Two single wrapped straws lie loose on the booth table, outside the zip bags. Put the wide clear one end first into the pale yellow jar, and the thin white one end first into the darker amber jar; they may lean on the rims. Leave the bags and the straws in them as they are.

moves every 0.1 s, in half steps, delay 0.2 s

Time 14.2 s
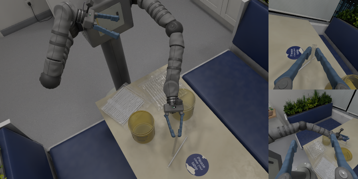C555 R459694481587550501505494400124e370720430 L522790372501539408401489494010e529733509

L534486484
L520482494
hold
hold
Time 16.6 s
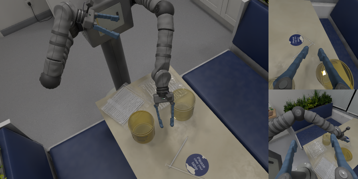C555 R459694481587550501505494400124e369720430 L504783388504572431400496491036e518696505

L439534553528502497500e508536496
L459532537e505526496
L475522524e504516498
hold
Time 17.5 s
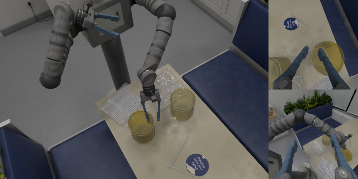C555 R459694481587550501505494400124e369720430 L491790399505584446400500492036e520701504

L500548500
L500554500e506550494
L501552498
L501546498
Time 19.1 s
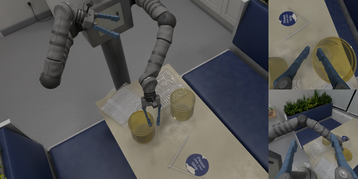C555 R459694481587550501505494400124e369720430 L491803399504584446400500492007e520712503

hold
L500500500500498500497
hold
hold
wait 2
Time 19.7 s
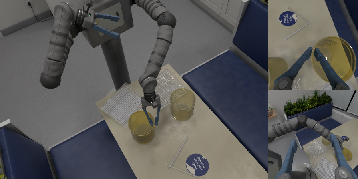C555 R459694481587550501505494400124e369720430 L491803399504584446400500491007e520712503

hold
L500498500
L500492500
L500486500
L500480500
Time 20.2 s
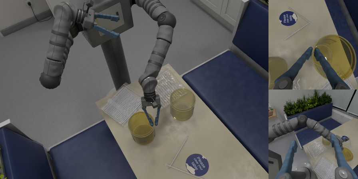C555 R459694481587550501505494400124e369720430 L491803399504584446400499491006e520712503

L500480500
L500484500
L500490500
hold
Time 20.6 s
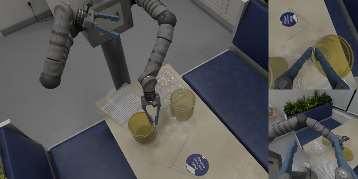C555 R459694481587550501505494400124e369720430 L491801399504584446400499491005e520710503

hold
hold
hold
L501492498498502499500
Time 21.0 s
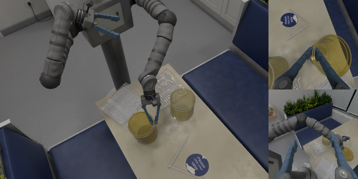C555 R459694481587550501505494400124e369720430 L491799399504584446400499491004e521710503

L501486498
L501480498
L500480500
L500482500
hold
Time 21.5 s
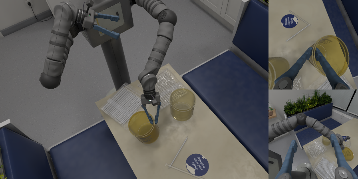C555 R459694481587550501505494400124e369720430 L492797399504584445400500492004e521708504

hold
hold
L500498500
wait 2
L499490502502500501500
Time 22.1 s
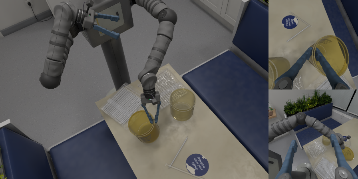C555 R459694481587550501505494400124e369720430 L492795399505584446400500492004e521708504

L498482503
L495468508
L492458516e508462510
L486454532e512448518
L481456550e518440524
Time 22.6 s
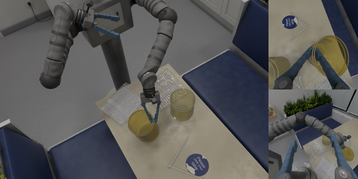C555 R459694481587550501505494400124e369720430 L491793400504584446400500492004e522706504

L480464571e523436530
L480474585e527436535
L484484597e531440540
L491492602e535446542
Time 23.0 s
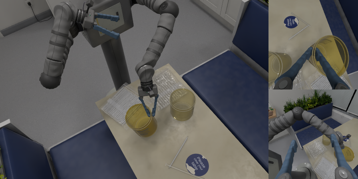C555 R459694481587550501505494400124e369721430 L489786406504584446400500492004e524697508

L498496604e538454544
L508500604e543462547
L517502602e548470551
L525502600e550476555
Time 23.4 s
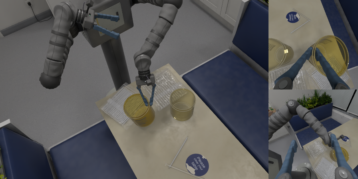C555 R459694481587550501505494400124e369721430 L487784422504584446400500492004e529688514

L534504597
L543502595
L549502590
L555502587
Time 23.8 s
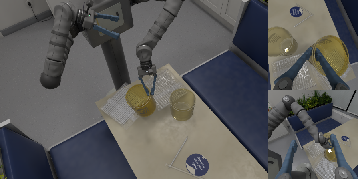C555 R459694481587550501505494400124e369721430 L491784439504584446400500492004e538683523

L560502583502500501500e577518584
L567502580e580534593
L570502575e585550604
L575502571e577550608
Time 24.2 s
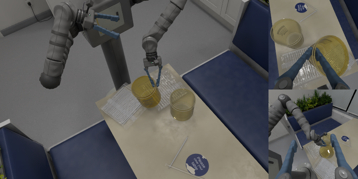C555 R459694481587550501505494400124e369721430 L501785455504584446400500492004e552685539

L579502566e573556615
L580502564e560550616
L577500558e550546614
L571500552e540548607
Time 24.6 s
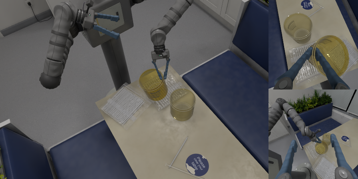C555 R459694481587550501505494400124e369721430 L513785466504584446400499492004e564693557

L562500543e529540591
L552500534
L538500525
L527500518
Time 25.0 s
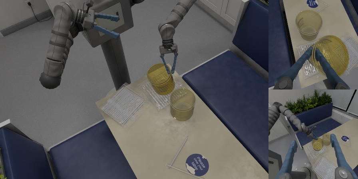C555 R459694481587550501505494400124e369721430 L524785474504584446400500492004e569700573

L517500511
hold
hold
hold
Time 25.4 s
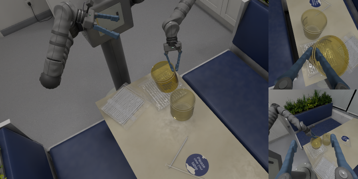C555 R459694481587550501505494400124e369720430 L529785477504584446400500492004e570701577

hold
R508520484504504505500
R517542463508506513500
R528568439514510519500
R535584425516514523500
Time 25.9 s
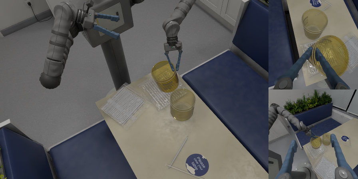C555 R460696479586551501504495400124e369722431 L529785477504584446400500492004e570701577

R537596414517518525500
R538600410515518524500
R537602407513518520500
R537602407511518519500e493544507
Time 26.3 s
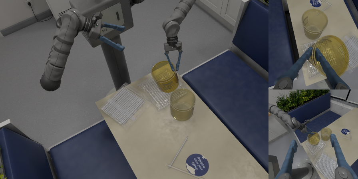C555 R466709467579561500497504400124e366728431 L529785477504584446400500492004e570701577

R535602406509520515500e497544508
R535602406507520514500
R535602406506520513500
R537602404505520511500
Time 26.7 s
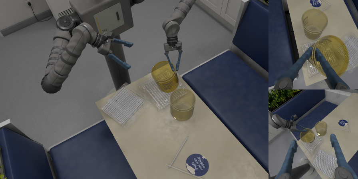C555 R472726452572569497486510401124e365735432 L529785477504584446400500492004e570701577

R537600404503520509500
R535600403501520506500
R534600405499520504500
R534600405499522502500
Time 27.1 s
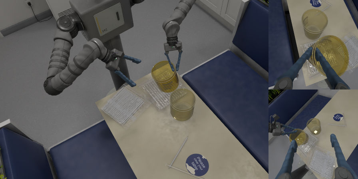C555 R478742437567574493475512404124e366742434 L529785477504584446400500492004e570701577

R535600406498522499500
R537598404497522498500e520558518
R537598404498522496500
R537598404497522493500
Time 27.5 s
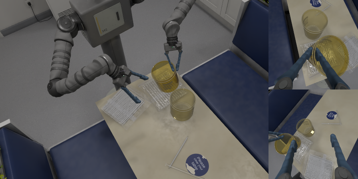C555 R483759421565575485465512407124e368749436 L529785477504584446400500492004e570701577

R537598404495524489500
R537598404493524488500
R537598404493524486500
R538598405492524483500
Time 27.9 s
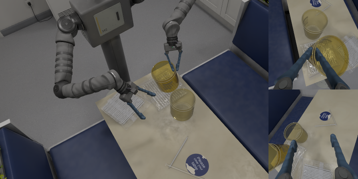C555 R489775406565573476454512412124e372759440 L529785477504584446400500492004e570701577

R538598405492526480500
R540598407491526477500
R542596408490528475500
R542596408491528470500
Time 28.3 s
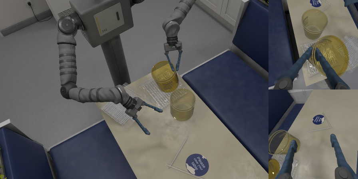C555 R495791390567566465444514418124e378770445 L529785477504584446400500492004e570701577

R543598409490528467500
R542596410490528465500
R540590421489524469500
R534580434492520476500
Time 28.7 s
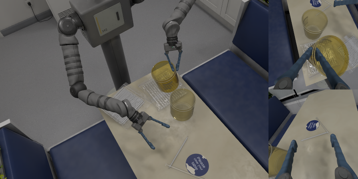C555 R502807375570553453435520426124e389779454 L529785477504584446400500492004e570701577

R529564449495514482500
R522546459
R515526474497506493500
hold
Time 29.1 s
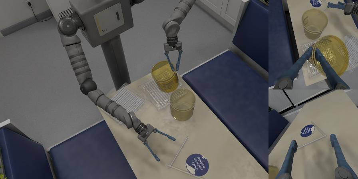C555 R508820365572542445432526432124e401779457 L529785477504584446400500492004e570701577

hold
hold
hold
hold
